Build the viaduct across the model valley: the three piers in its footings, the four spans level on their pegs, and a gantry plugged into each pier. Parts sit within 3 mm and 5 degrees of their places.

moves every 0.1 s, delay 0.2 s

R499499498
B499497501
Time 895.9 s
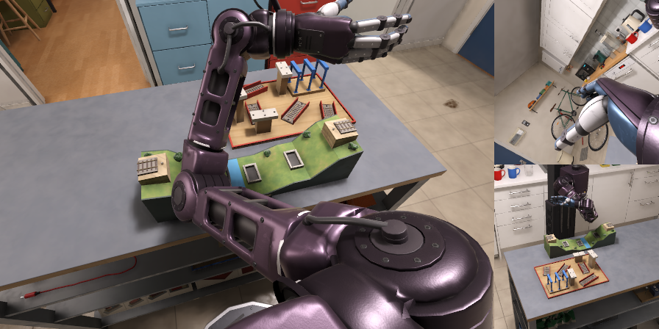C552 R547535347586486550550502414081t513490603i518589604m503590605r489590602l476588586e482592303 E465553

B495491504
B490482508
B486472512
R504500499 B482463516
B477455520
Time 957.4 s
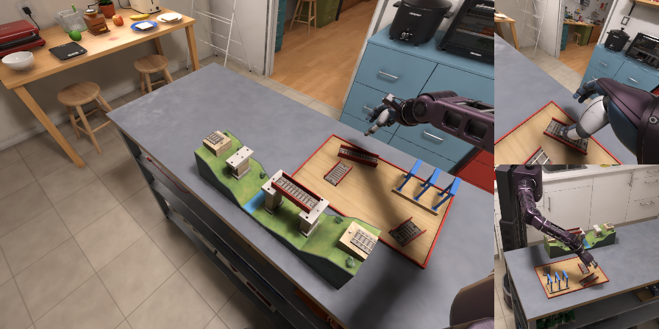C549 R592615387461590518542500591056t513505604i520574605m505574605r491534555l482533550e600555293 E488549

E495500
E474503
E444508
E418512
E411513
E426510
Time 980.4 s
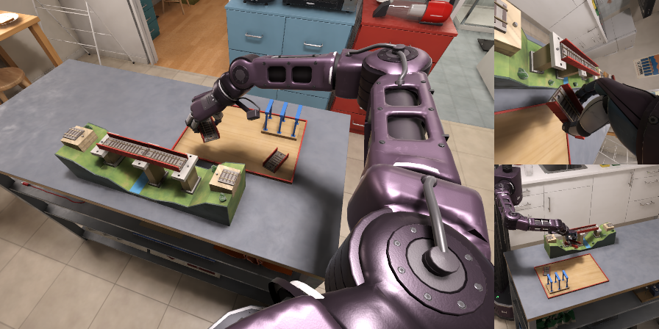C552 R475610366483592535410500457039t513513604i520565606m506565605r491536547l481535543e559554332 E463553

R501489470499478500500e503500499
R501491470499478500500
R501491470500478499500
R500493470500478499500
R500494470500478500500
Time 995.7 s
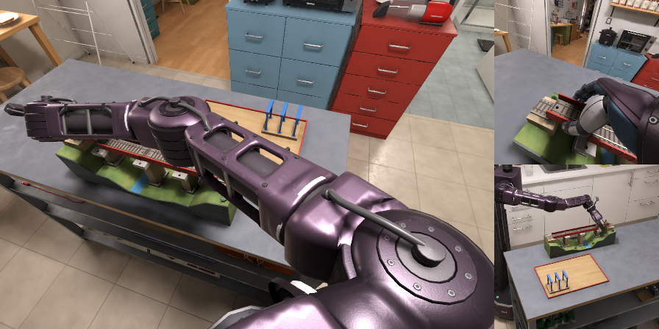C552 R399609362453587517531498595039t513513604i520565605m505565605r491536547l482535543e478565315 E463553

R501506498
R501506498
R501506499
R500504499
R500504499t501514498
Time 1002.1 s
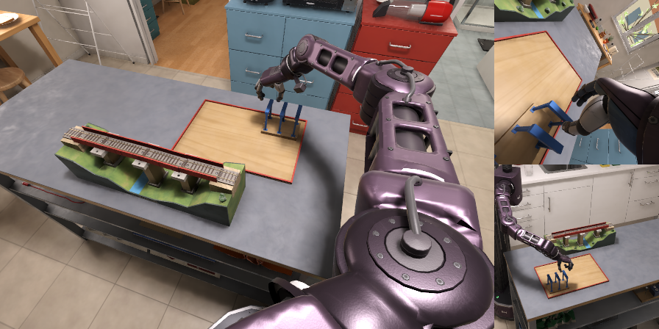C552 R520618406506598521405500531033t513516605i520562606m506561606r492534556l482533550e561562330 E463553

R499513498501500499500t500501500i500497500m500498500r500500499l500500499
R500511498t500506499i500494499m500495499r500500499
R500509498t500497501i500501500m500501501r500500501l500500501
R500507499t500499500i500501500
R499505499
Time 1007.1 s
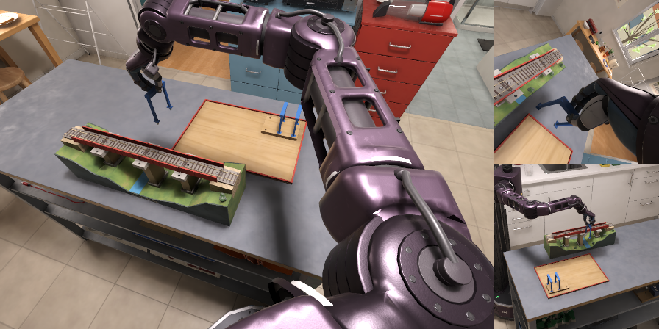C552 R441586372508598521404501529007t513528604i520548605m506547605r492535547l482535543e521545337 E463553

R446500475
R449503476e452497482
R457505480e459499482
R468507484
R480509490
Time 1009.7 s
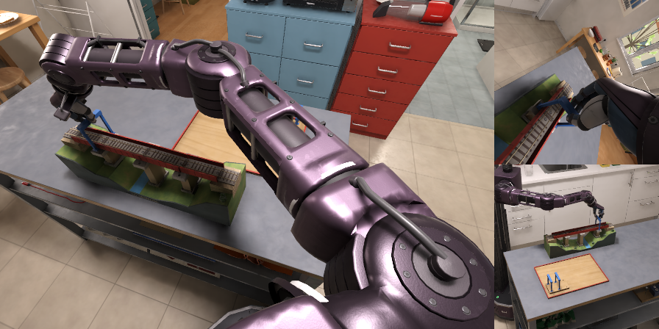C552 R408597358507597524403501526007t513528604i519549605m505547605r492536547l482535542e492551327 E463553

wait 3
Rt499512496
hold
R500501498
hold
hold
Rt499510497m500493497
R500500499t500504499i500498500m500497499
Rt500499500i500501500m500501500
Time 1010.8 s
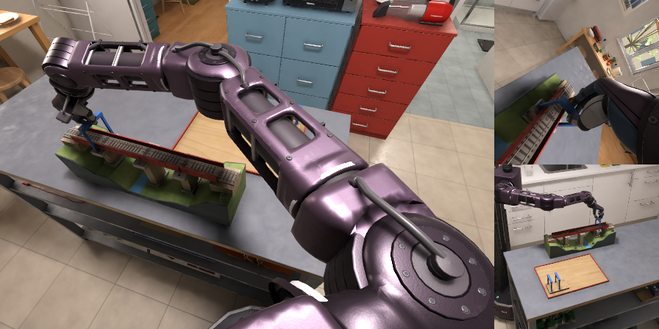C552 R408597358507597524403501526008t513527604i519549605m505548606r492536547l482535542e493551327 E463553

Rt500497500i500503500m500503500
Rt500495500i500505500m500505500
Rt500491500i500509500m500512500r500498502l500499503
Rt500495500m500509500r500498505
Rr500499504l500499505
Ri501502500r500501504l500499503
Rr500500504l500500501
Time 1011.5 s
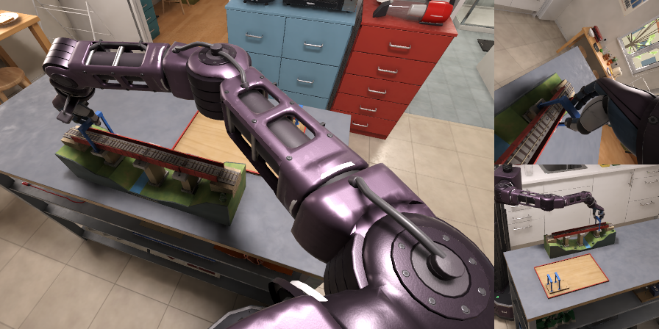C552 R408597358507597524403501526026t512520604i519558605m505559606r492534550l482534545e493551327 E463553

Rr500499504l500500501
Rl501500501
R500497498
R500492498l500500501
R501487499l500500501
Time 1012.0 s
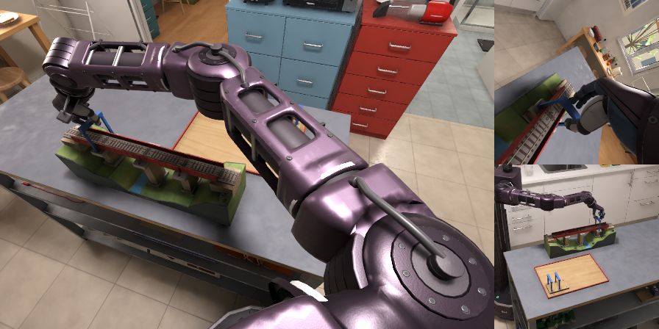C552 R408597358507597524403501526027t512520604i520559605m505559605r492533555l482533548e493551327 E463553

R509481502l500500502
R519478506
R535481511
R548487516e545491519
R556492519499501500500
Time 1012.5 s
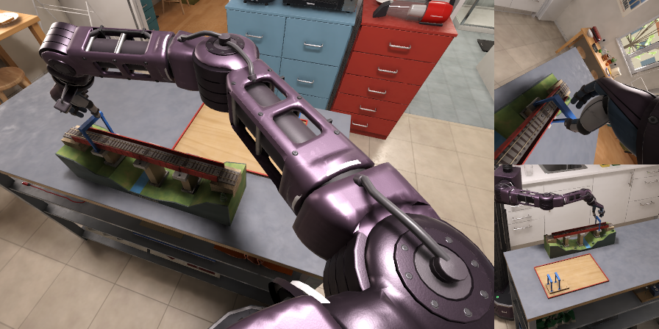C552 R413590360507597524403501526027t512520604i520559605m505559605r492533555l482533550e500547331 E463553

R558496519
R557500518
R557502519
R556504519499501500500e550503503
R557505519e548501500
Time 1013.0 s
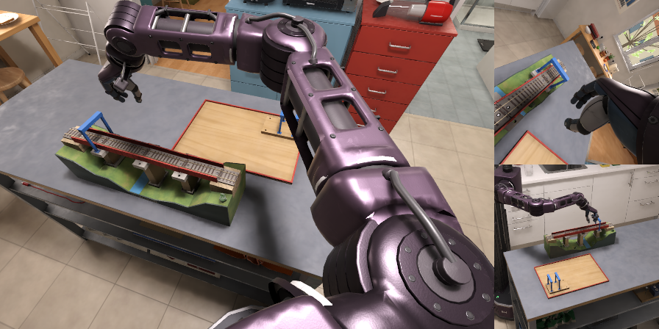C552 R439588369507597523404500527027t512520604i520559605m505559605r492533555l482533550e526547337 E463553

R557506519
R557507519
R556508519499501500500
R556509519
R556510519
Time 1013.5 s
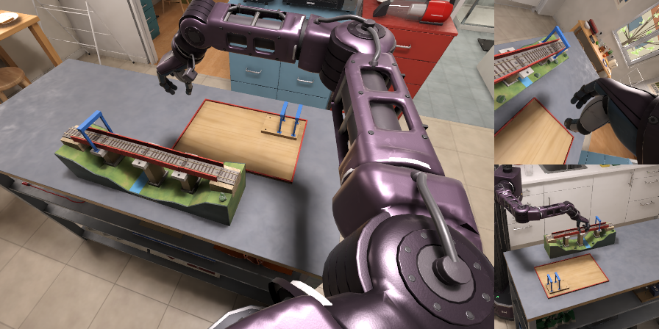C552 R466590379506597523404500527027t512520604i520559605m505559605r492533555l482533550e548549335 E463553

R557511519500501499500
R556512518
R555513518499501500500e528502488
R555515519499501500500
R555515519
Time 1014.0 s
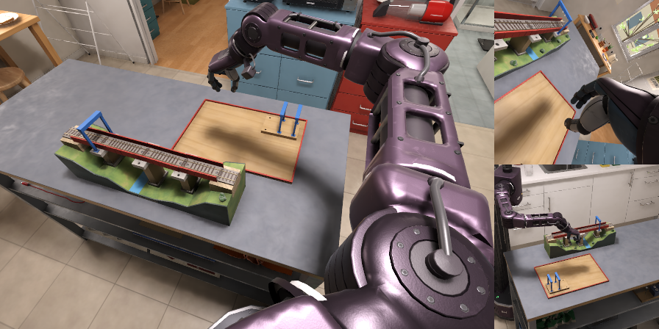C552 R493596388507597522404500529027t512520604i520559605m505559605r492533555l482533550e564552330 E463553

R554518518
R552520518500501500500
R548523516
R543525514
R532524510
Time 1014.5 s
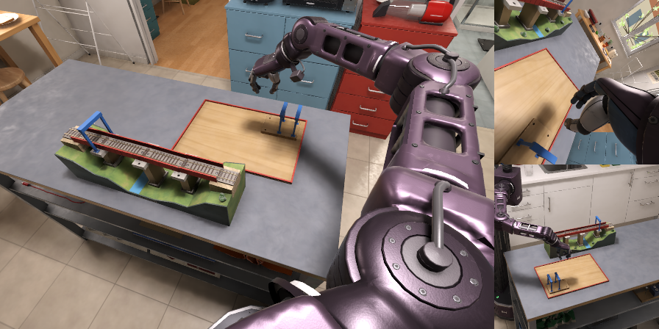C552 R519605398506598520405500530027t512520604i520559605m505559605r492533555l482533550e571555326 E463553

R520520507
R509515503
R503510501
R500505499
hold
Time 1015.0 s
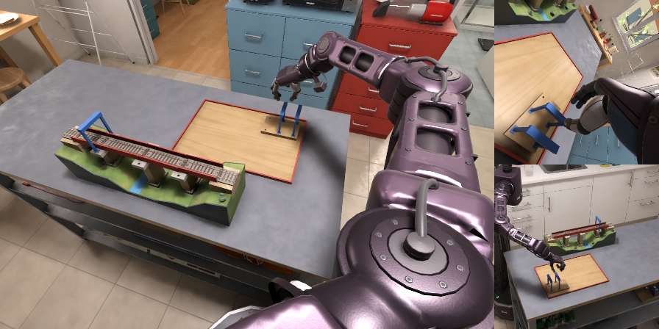C552 R531615402506598520405500530027t512520604i520559605m505559605r492533555l482533550e570559326 E463553

hold
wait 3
R499498499
hold
hold
hold
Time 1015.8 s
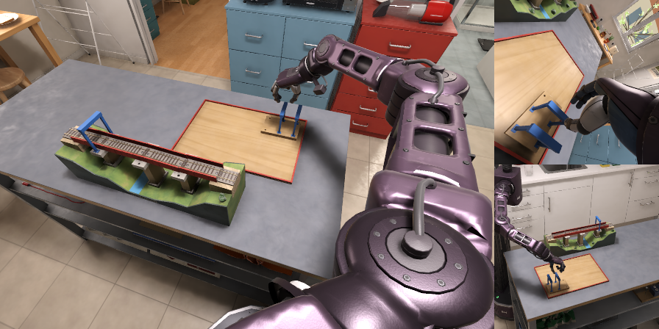C552 R531616402507598520405500530027t512520604i520559605m505559605r492533555l482533550e570559326 E463553

R499507499
R499514499
R499520498
R499519498
R499515498500501500500
R499510499
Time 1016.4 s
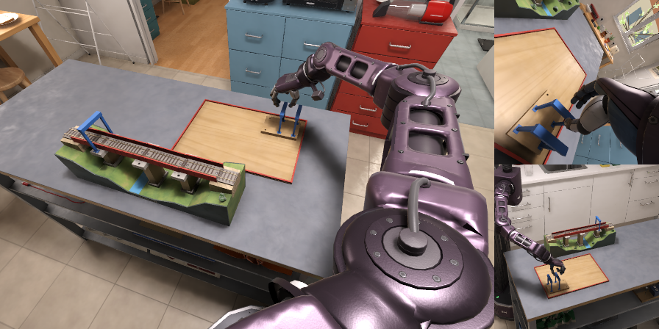C552 R531622402507598520405500530027t512520604i520559605m505559605r492533555l482533550e568562327 E463553

hold
hold
hold
Rt500504501i500495500m500495500
hold
Rt500504500i500495500m500494500
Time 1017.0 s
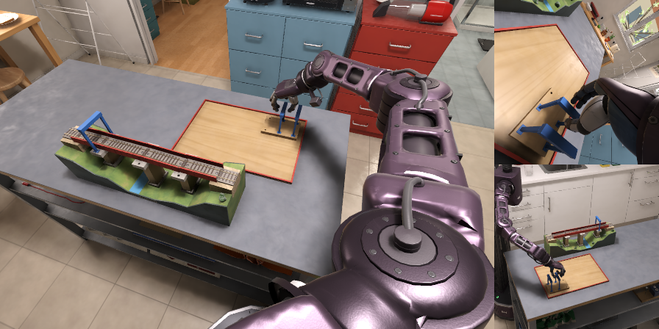C552 R531625402507598520405500531025t512520604i520558605m505558606r492533555l482533550e568563327 E463553

Rt500505500i500495500m500494500
Rt500506500i500495500m500494500
Ri500495500m500494500
Rt500505500i500495500
Rt500505498i499499499m500498498
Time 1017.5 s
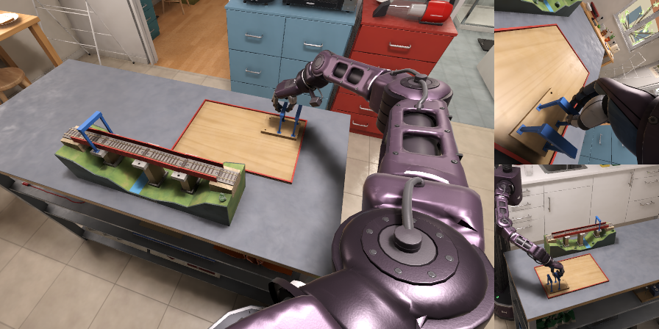C552 R531625402507598520405500531010t513527605i520550605m505550606r492533555l482533550e568563327 E463553

Rt501511496i499497498m500496497r500501498l500500498
Rt502516494i498495497m500493496r500500497l501500498
Ri499493498
Rm499492496r500500498l501500498
Rt501514495r500500498
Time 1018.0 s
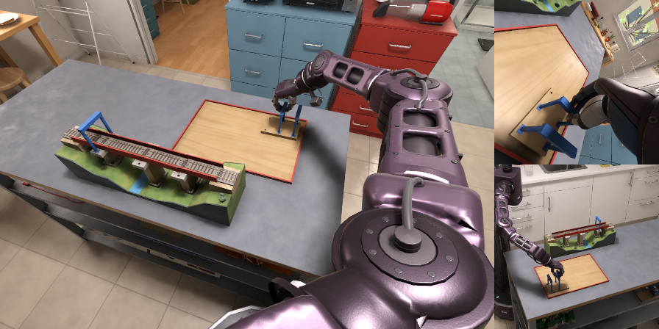C552 R531625402507598520405500531007t513529604i520550605m506549605r492533553l483533548e568563327 E463553

Rr500500498l500500498
hold
Rm500492497r500500498l500500498
R499497499
R499493499
R499486498r500501498l500501498
R499478498
R494469495e507484499
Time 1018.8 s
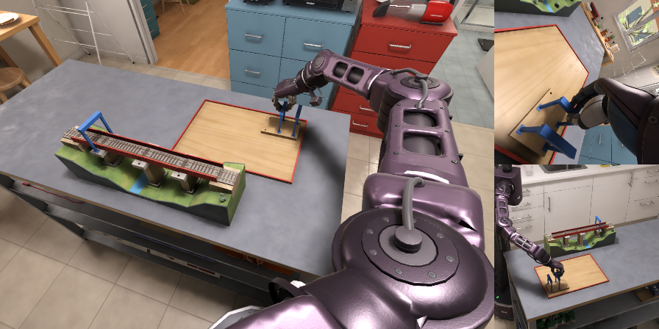C552 R531624402507598520405500531007t513529604i520549605m506549605r492533549l482533545e568562327 E463553

R486460491
R476455485r499501499l500501499
R467457479
R459462475
R455468473
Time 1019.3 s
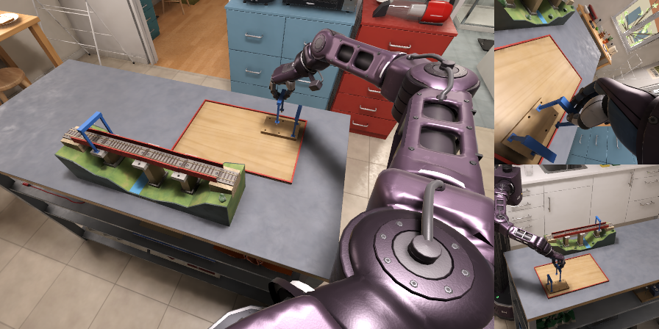C552 R525607399507598521405500531007t513529604i520549605m506549605r492535547l482535543e573555325 E463553

R452473472
R451477471
R450480470
R449482470
R449485470
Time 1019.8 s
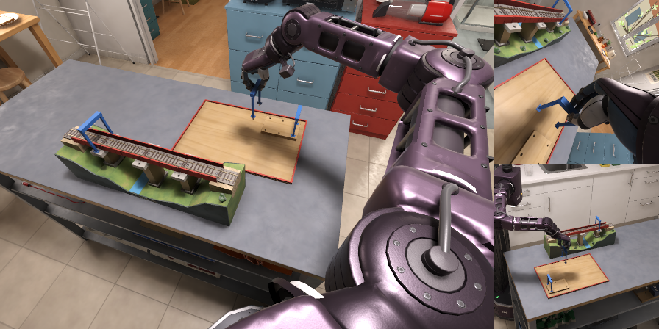C552 R503593386507598521405500531007t513529604i520549605m506549605r491535547l482535542e570552327 E463553

R448487470499499500500
R448489469e472490512
R447490468e469488512
R447492468
R447495468
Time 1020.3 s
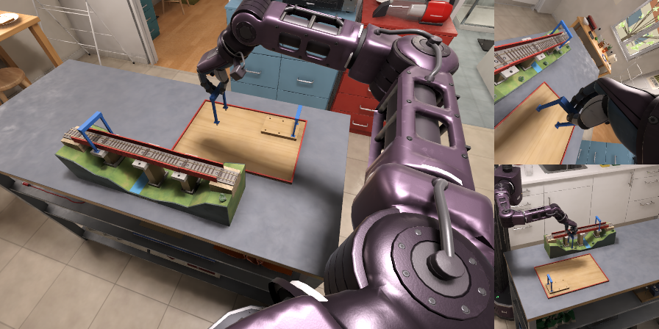C552 R479587372507598520405501531007t513529604i520549605m506549605r491535547l482535542e557548333 E463553

R448496469
R448498468
R449500469e457495505
R452503471
R459506476
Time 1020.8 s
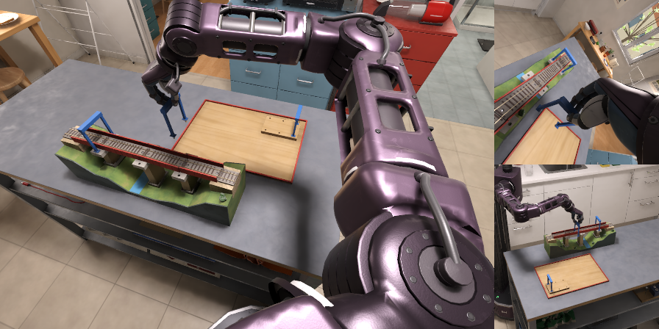C552 R454585357507598520405501530007t513529604i520549605m506549605r491535547l482535542e537546337 E463553

R469509481
R481509487
R490507492
R496505496
R499503498
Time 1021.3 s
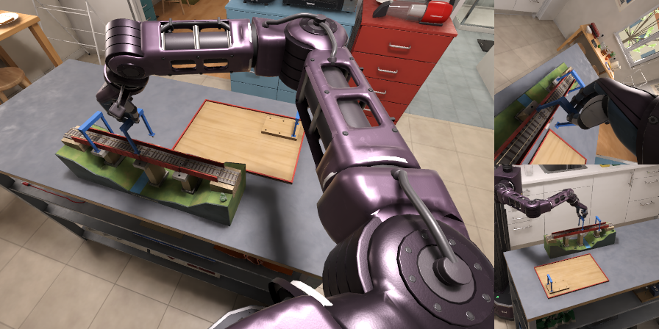C552 R438588349507598520405501530007t513529604i520549605m506549605r491535547l482535542e524547337 E463553

hold
hold
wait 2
R500501499501499502500
R501504499501499503500
R502506499501498503500
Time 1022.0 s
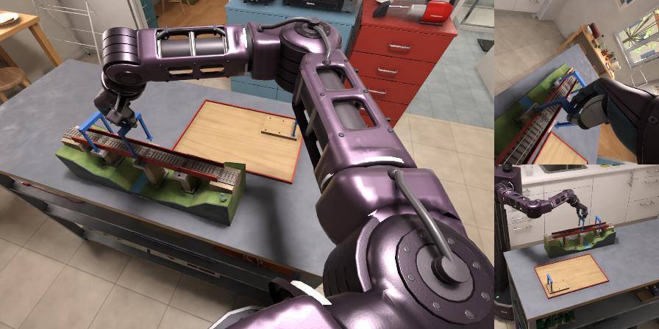C552 R437590348507598520405501530007t513529604i520549605m506549605r491535547l482535542e524548337 E463553

R501506498
R500506498500499501500
R499506498
R500505499
R500505499
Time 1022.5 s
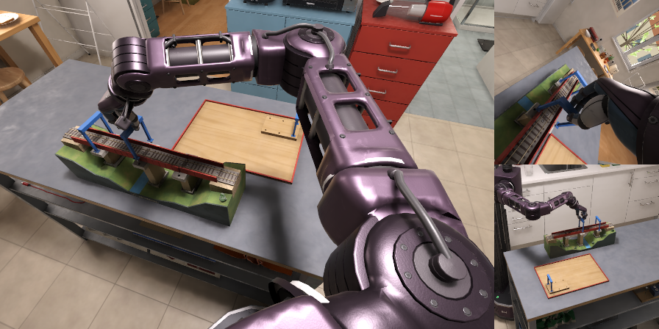C552 R438593348503598521404497528007t513529604i520549605m506549605r491535547l482535542e526550337 E463553

R500506499
R500506498
R500506498
R500505498
R500504499
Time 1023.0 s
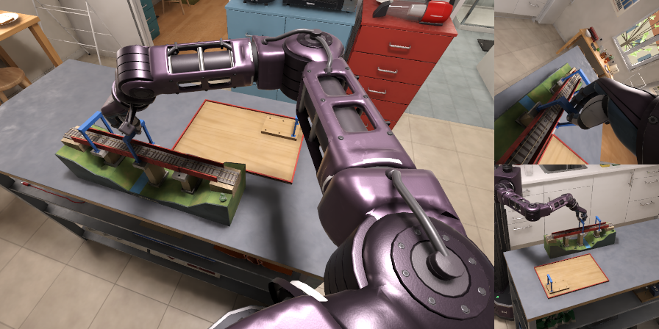C552 R438596348503598521404497528007t513529604i520549605m506549605r491535547l482535542e526552337 E463553

R500502499
hold
hold
hold
hold
R500501499
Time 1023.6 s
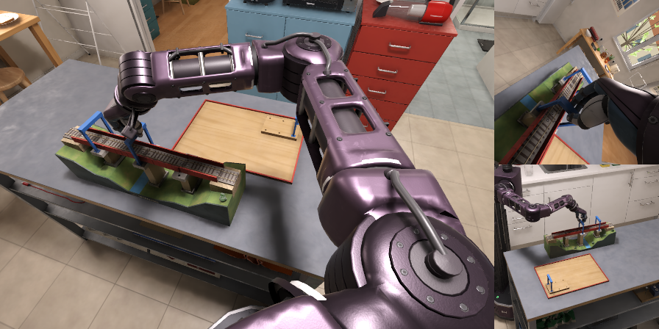C552 R438597348503598521404497528008t513529604i520549605m505549605r491536547l482535542e526552338 E463553

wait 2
Rt502512496i499494498m499493497r500501500
Rt501505499i500498499m500497499
Rt500499500i500501500m500501500r500499500
R500500499t500497500i500503500m500503500r500499500
Rt500496500i500505500m500505500
Rt500491500i500509500m500510500r500500502l500499503
Rt500493500i500507500m500508500r500499505
Rm500505500r500499504l501498505
Rm500501500l500499502
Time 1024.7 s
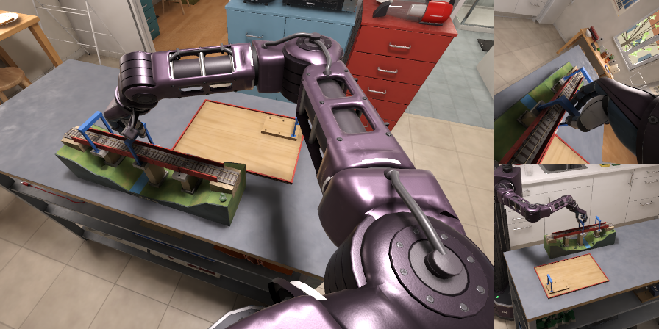C552 R438598348503598521404497528025t513521605i520558605m505558606r491534549l482534545e526553337 E463553

Rr500501503l500500501
Rr500500504l500500501
R500499498
R500498498r500500502
R500493498l500500501
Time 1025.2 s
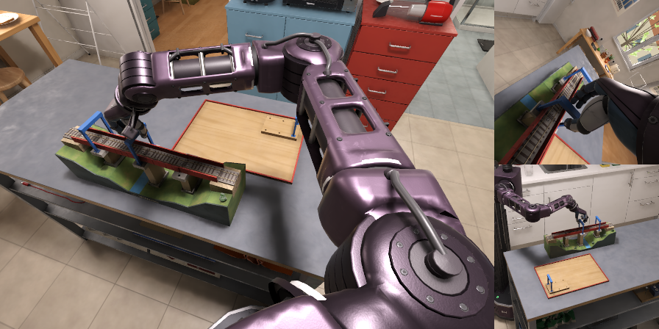C552 R438598348503598521404497528027t513519604i520559605m505559606r492534555l482533548e526553337 E463553

R500488499l500500501
R507483502l500500501
R516480506l501500501
R531483513e530490500
R542487519e541492498
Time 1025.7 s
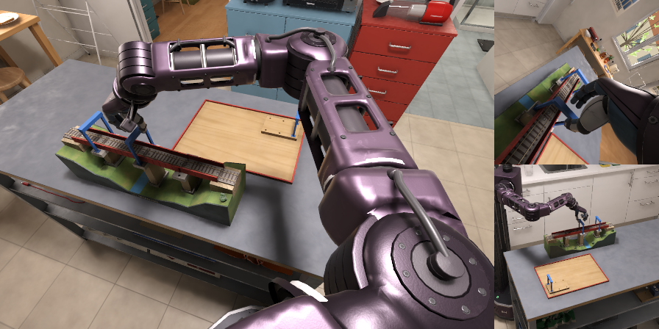C552 R441592350503598521404497528027t512519604i520559605m505559605r492534555l482533549e529550338 E463553

R551494524l500500501e549495495
R553499524499501499500
R553501525
R552502524
R552505524
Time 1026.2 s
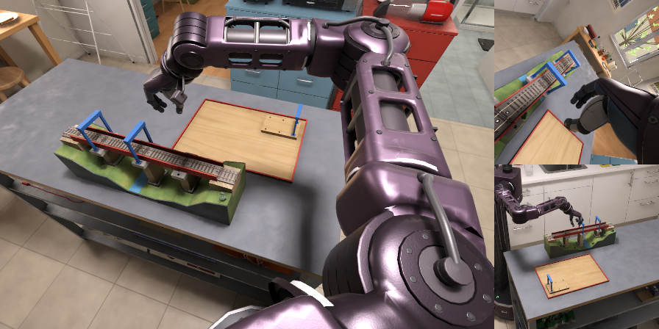C552 R464588361503598520404497529027t512519604i520559605m505559605r492534555l482533550e550547335 E463553

R553506524
R554508524499500499500
R553508525e531502484
R552510525e528501484
R551511524500501499500
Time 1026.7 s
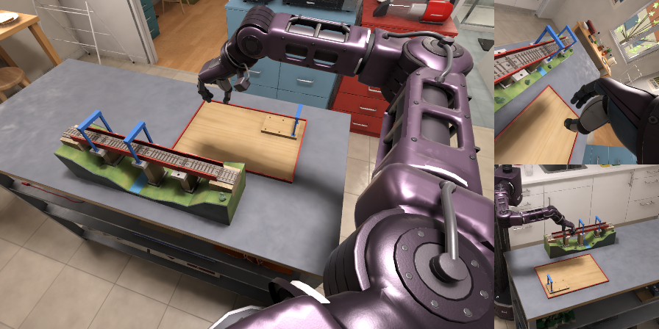C552 R489592373504598519404498529027t512519604i520559605m505559605r492534555l482533550e568550328 E463553

R552513523
R551513524
R551514524
R551515524
R550518523499500499500
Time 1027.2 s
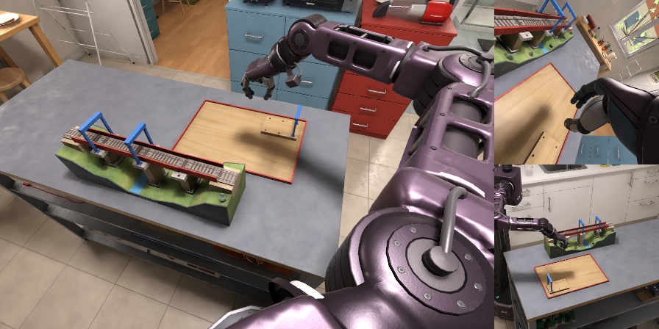C552 R514599385504598519405499530027t512519604i520559605m505559605r492534555l482533550e578552321 E463553

R550520523
R545523521
R540524519500501499500
R529523514
R519520509
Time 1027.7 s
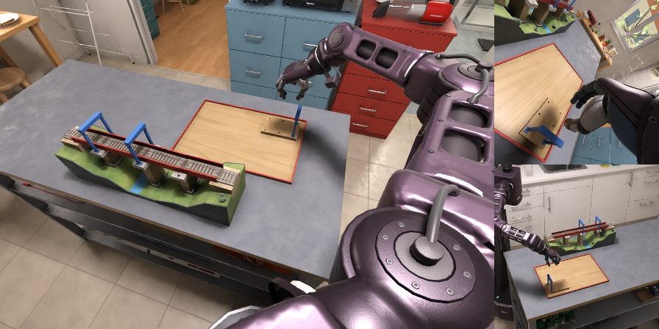C552 R537609396505598517405499530027t512519604i520559605m505559605r492534555l482533550e578555321 E463553

R510515504
R504510501
R500505499
hold
hold
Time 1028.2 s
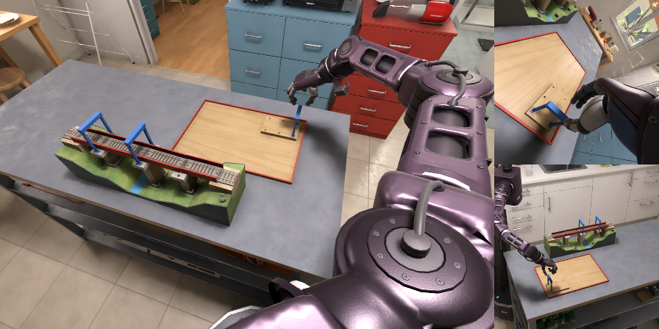C552 R543616399505598517405500531027t512519604i520559605m505559605r492534555l482533550e575558323 E463553

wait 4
R499498499
hold
hold
hold
R498507499
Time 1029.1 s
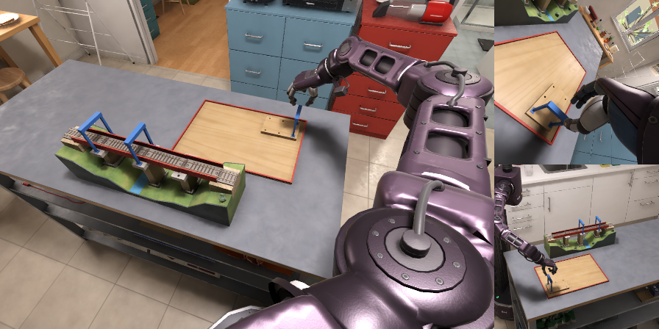C552 R543616399505598517405500531027t512519604i520559605m505559605r492534555l482533550e575558323 E463553

R498515499
R498520499
R499519499e494505503
R499515499
R500509499
R499505498
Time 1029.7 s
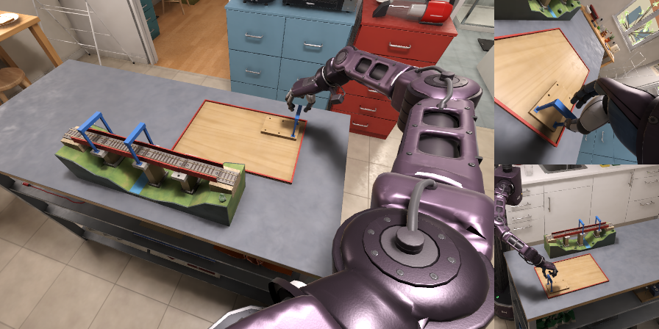C552 R542623398505598517405500531027t513519604i520559605m505559605r492534555l482533550e573560324 E463553

hold
hold
hold
Rt500505500i500496500m500494500
hold
Rt500505500i500496500m500494500
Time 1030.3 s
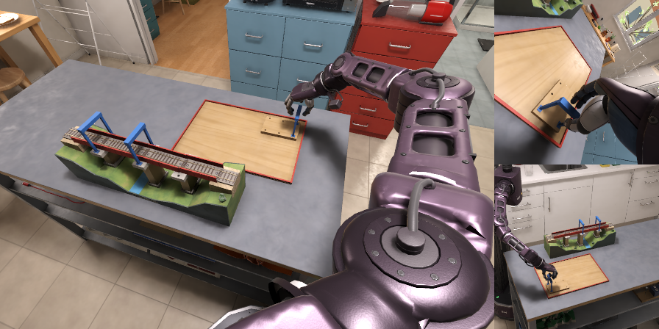C552 R542625398505598517405500531025t513520604i520558605m505558606r492534555l482533550e573561324 E463553

Rt500504500i500495500m500494500
Rt500504500m500494500
Rt500504500i500495500m500494500
Rt500504500i500495500
Rt500501500m500498499
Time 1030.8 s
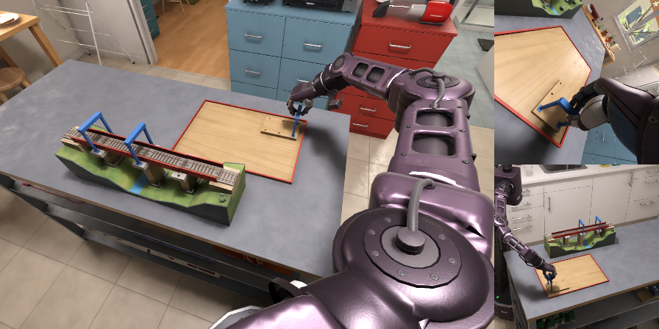C552 R542625398505598517405500531011t513527605i520551605m505549606r492534555l482533550e573561324 E463553

Rt500506498i499499499m500496498r500500499
Rt501513495i498497498m499493496r500500497l500500498
Rt502517494i498495498m499492496l501500498
Rt502515495
Ri499494498m500491496r500500498l501500498
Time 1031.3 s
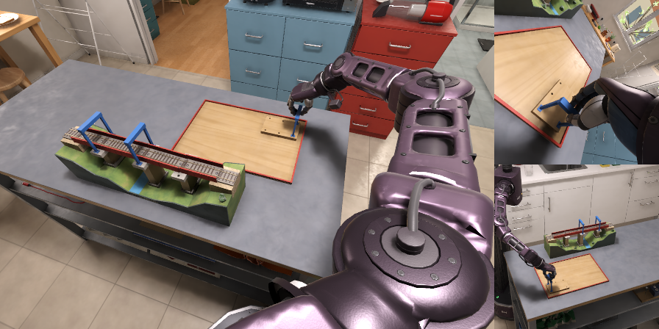C552 R542625398505598517405500531008t513529604i519549605m505548606r492534553l482533549e573561324 E463553

Rr500500498
Rm499491496r500500498l500500498
hold
Rt501515495r500500498l500500498
R500498499
R500495499
R500489499i500495498r500501498l500501498
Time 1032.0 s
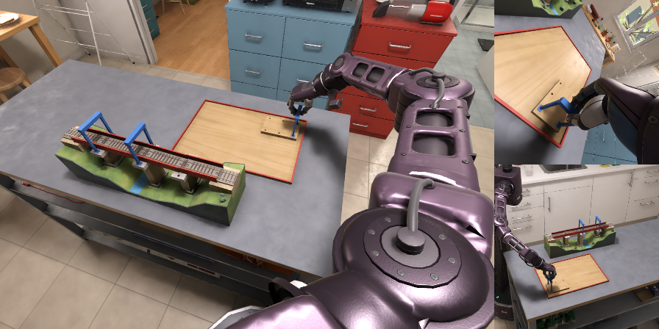C552 R542625398505598517405500531007t512528604i519549605m505548606r492534550l482533545e573561324 E463553

R498481498
R496473497
R490463492
R482456486
R472456478r500501499l500501500
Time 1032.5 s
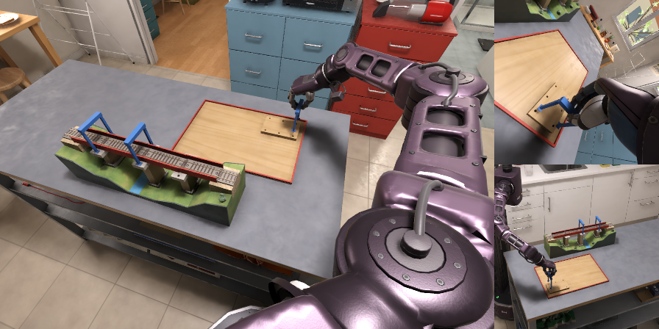C552 R541616398505598517405500531007t513529604i520549605m505548606r492535548l482534543e576557322 E463553

R464459472
R459465468
R457471467
R454475466
R453479465
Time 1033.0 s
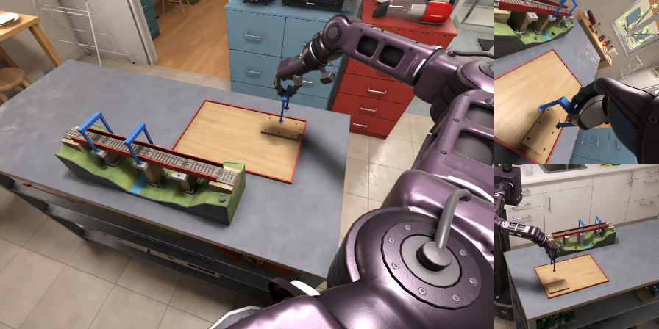C552 R525597385506598518405500531007t513529604i520549605m505548606r492535547l482535543e582552318 E463553

R452482464
R452484464500499500500
R452487463
R451489462
R451491462
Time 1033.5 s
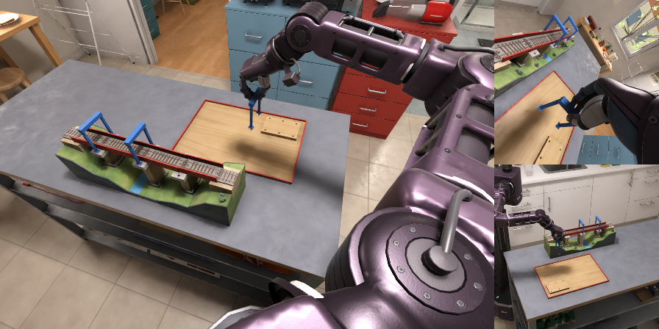C552 R502589369506598518405500530007t513529604i520549605m505548606r492535547l482535543e578551321 E463553

R450493462
R450495463t500514495r499501500
R450497462
R453500464
R456503466
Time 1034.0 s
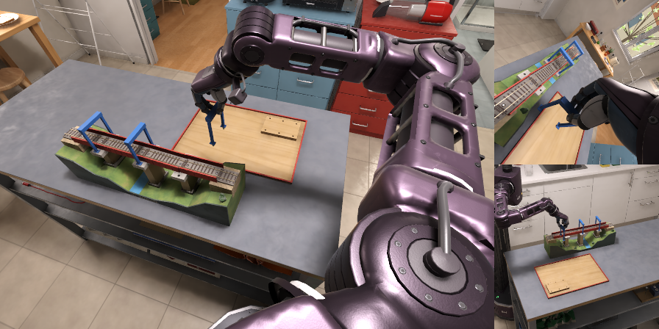C552 R479586351506598518405500530007t512529604i520549605m505548606r491536547l482535543e564551330 E463553

R465507473
R475508480
R486508488
R493507493
hold
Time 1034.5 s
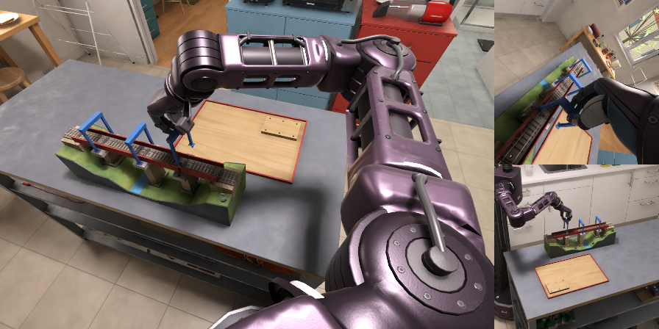C552 R464589340506598518405501530007t512529604i520549605m505548606r491536547l482535543e550553335 E463553

R499501498
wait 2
R499501499500499500500
R499503498500498501500
R500506498501497501500
R501506498501497501500
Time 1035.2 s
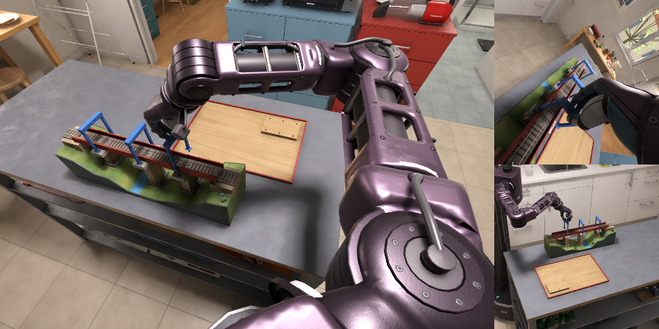C552 R463590339505598518404500529007t512529604i520549605m505548606r491536547l482535543e549554335 E463553

R500506499
R500506499
R499506499
R499506499
R499506499
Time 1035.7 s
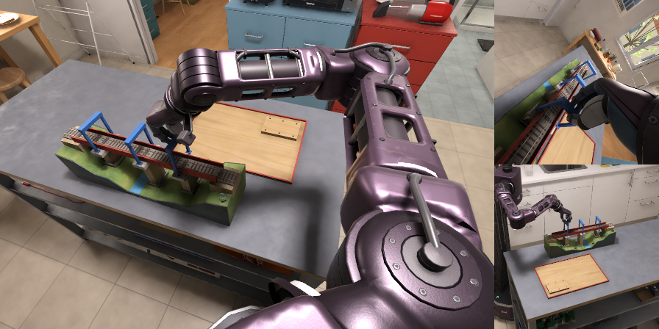C552 R463594339504598519404499526007t512529604i520549605m505548606r491536547l482535543e550556335 E463553

R500507499
R500507498
R500506499
R500505499
R500504499
